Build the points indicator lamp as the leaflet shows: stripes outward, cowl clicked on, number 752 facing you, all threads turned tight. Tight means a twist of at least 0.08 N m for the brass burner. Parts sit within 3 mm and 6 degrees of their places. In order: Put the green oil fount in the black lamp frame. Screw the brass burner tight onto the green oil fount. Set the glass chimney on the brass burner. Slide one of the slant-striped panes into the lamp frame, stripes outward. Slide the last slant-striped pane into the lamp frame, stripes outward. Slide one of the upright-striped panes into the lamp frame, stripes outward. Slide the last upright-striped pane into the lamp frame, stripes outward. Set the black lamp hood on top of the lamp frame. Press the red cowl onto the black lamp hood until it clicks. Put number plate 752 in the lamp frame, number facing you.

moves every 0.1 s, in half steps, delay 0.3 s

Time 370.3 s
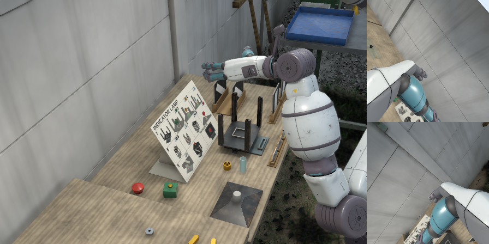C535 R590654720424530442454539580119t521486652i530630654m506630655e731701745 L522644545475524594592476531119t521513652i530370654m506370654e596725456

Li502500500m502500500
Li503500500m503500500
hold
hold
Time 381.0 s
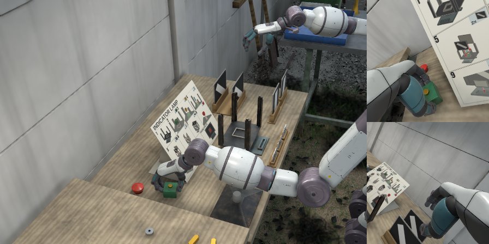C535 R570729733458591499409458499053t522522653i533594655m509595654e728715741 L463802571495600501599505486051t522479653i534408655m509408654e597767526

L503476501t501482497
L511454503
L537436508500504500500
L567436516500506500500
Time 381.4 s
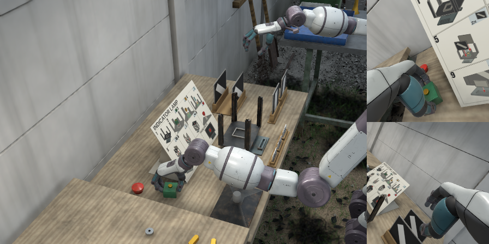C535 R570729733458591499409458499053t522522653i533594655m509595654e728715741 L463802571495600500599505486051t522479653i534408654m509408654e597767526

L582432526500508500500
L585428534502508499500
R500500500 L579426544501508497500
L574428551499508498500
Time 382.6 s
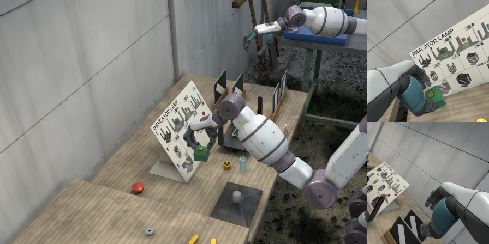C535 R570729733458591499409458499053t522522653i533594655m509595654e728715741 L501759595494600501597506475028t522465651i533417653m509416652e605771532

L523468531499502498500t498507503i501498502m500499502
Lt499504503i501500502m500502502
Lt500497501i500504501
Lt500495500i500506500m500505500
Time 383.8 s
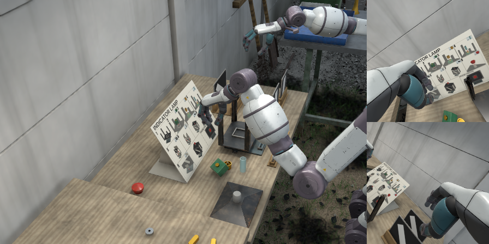C535 R570729733458591499409458499053t522522653i533594655m509595654e728715741 L511746608495600501596505472006t522456653i534431655m509429655e598767537

L500514496504506500500t500502500i500494500m500497500
L498524489508512498500i500496500m500499500
L499534487511516496500
L499540482513518495500t500503500i500497500m500496500
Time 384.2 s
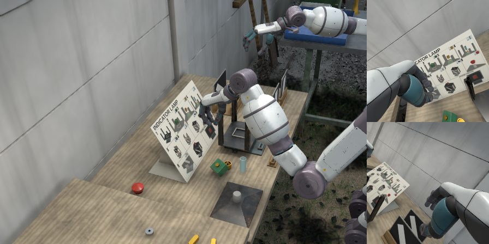C535 R570729733458591499409458499053t522522653i533594655m509595654e728715741 L511746608496600502596505471006t522456653i534430655m509428655e599768536

L498542485513518495500t500501500i500499500m500500499
L498542485513518495500t500503500i500497500m500497500
L498542485513520495500t500500499i500501500m500501500
L497542483513520495500t500504500i500497500m500496500
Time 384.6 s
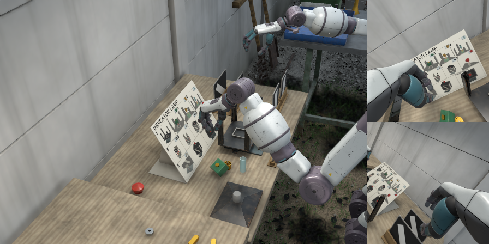C535 R570729733458591499409458499053t522522653i533594655m509595654e728715741 L511753605499600510592505461010t521457653i534427655m509427655e604771530

L495540484514518492500t500501500i499500500m500499500
L496542486514518492500t500504500i500496500m500496500
L496542486512520493500t500501500i500499500m500499500
L498544485511520491500t500504500i500496500m500496500
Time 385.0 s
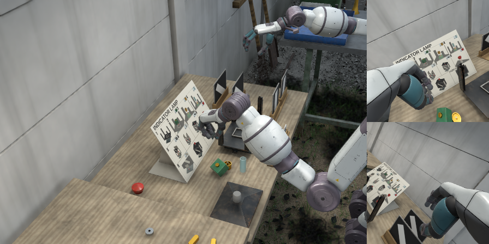C535 R570729733458591499409458499053t522522653i533594655m509595654e728715741 L511762603505598518586505449013t521459653i534425655m509425654e608773524

L498542485511518491500t500501500i500499500m500499500
L496542486511518491500t500504500i500496500m500496500
L496542486511518491500t500501500i500499500m500499500
L496542486512520488500t500504500i500496500m500496500
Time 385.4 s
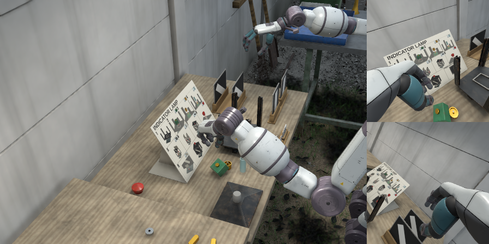C535 R570729733458591499409458499053t522522653i533594655m509595654e728715741 L511770600514596525578505438019t521462653i533422655m509422654e610773520

L496542486510520489500t500501500i500499500m500499500
L495542487510518489500t500504500i500496500m500496500
L495540487508518490500t500506500i500494500m500494500e487494505
L496534489508516490500t500509500i500491500m500491500
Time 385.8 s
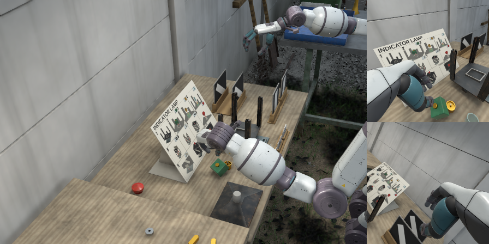C535 R570729733458591499409458499053t522522653i533594655m509595654e728715741 L511779597525592530569505428025t521465653i533419655m509419654e609772517

L498526492505512492500t500511500i500489500m500490500
L500518496502506496500t501511500i500489500m500489500
Lt501512500i500489500m500489500
Lt500512500i500489500m500489500
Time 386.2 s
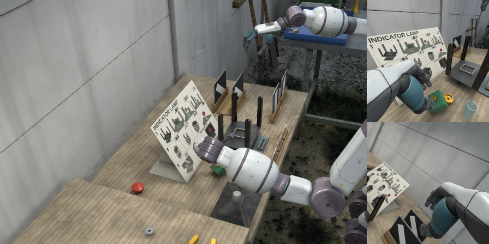C535 R570729733458591499409458499053t522522653i533594655m509595654e728715741 L510786595534588532560505420040t521472653i534412655m509411654e606771518

Lt500510500i500491500m500491500
hold
hold
hold
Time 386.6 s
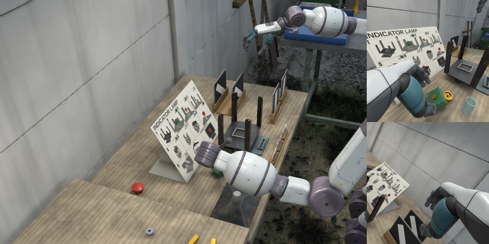C535 R570729733458591499409458499053t522522653i533594655m509595654e728715741 L510788595536588532559505419068t521486653i534398655m509398655e606771518

L505514504499502498500t500499500i500501500m500501500
L512528512
L516544519499500498500
L517548520499500498500
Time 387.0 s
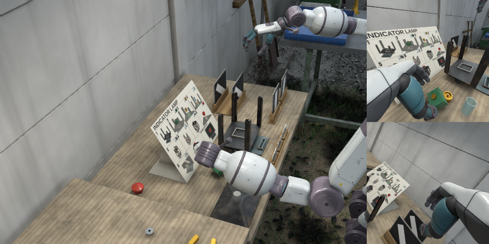C535 R570729733458591499409458499053t522522653i533594655m509595654e728715741 L510789595536588532559505419075t521490653i534394655m509394655e606771518

L517544518
L513532513
L507518508
hold
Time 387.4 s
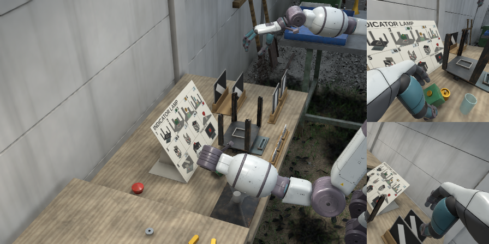C535 R570729733458591499409458499053t522522653i533594655m509595654e728715741 L514798599538587531558503419074t521489653i534395655m509395655e610773520

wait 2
Lt500496500i500503500m500504500
Lt500495500i500505500m500505500
Lt500495500m500505500
Lt500496500i500505500m500505500
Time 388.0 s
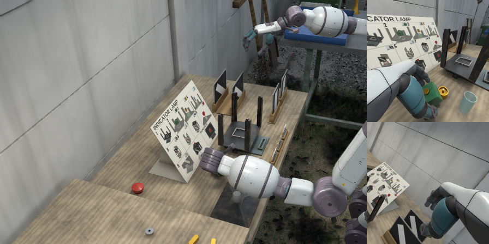C535 R570729733458591499409458499053t522522653i533594655m509595654e728715741 L515800600537588531558504419074t521489653i534395655m509395655e611773520

Lt500496500i500505500m500505500
Lt500496500i500505500m500505500
Lt500496500i500505500m500505500
Lt500496500i500505500m500505500
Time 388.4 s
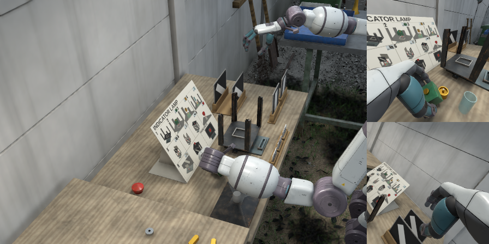C535 R570729733458591499409458499053t522522653i533594655m509595654e728715741 L515800599537588531558504419062t522484653i533401655m509401655e611773520

Lt500496500i500505500m500505500
Lt500497500i500502500m500502500
Lt500488498i500505499m500504498
Lt501480497i499508498m500508497
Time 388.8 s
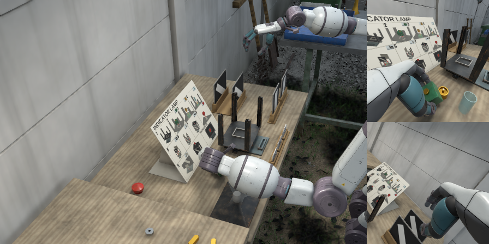C535 R570729733458591499409458499053t522522653i533594655m509595654e728715741 L515800599537588531558504419053t522481653i534407655m509407655e611773520

Lt501478496i499509498m500509497
L500500500t502478496i499511498m499511497
hold
hold
L501478502500498500500
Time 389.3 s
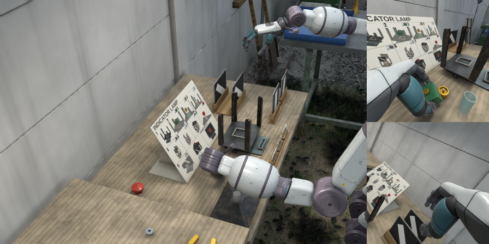C535 R570729733458591499409458499053t522522653i533594655m509595654e728715741 L515800599537588531558504419051t521478653i534408654m509407654e611773520

L503452505
L510422513498496504500
L518406522494492506500e499500505
L524396532493490509500e500502512
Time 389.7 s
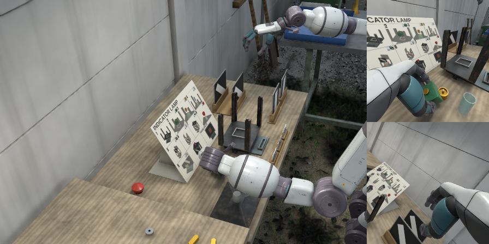C535 R570729733458591499409458499053t522522653i533594655m509595654e728715741 L515796600537588531559504419050t521479653i534408654m509408654e610773520

L527394538493488509500e494500517
L529396541493488509500
L528396544493488509500
L530400547491486508500
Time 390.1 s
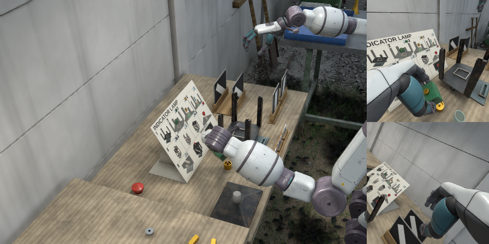C535 R570729733458591499409458499053t522522653i533594655m509595654e728715741 L519776606530591529564504424050t521479653i534408654m509408654e610773522

L532402551491486508500
L538406557491486508500e471488549
L541412562490486511500e469486558
L545426573487484510500e467482559
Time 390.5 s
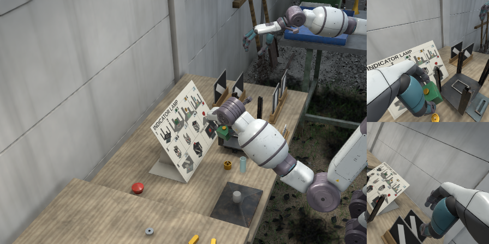C535 R570729733458591499409458499053t522522653i533594655m509595654e728715741 L525755615521594526572503430050t521479653i534408654m509408654e605771527

L550444584486482511500e455472538
L550476593484478512500e465476539
L550510596482476513500e470480536
L546544594481476511500e481486534
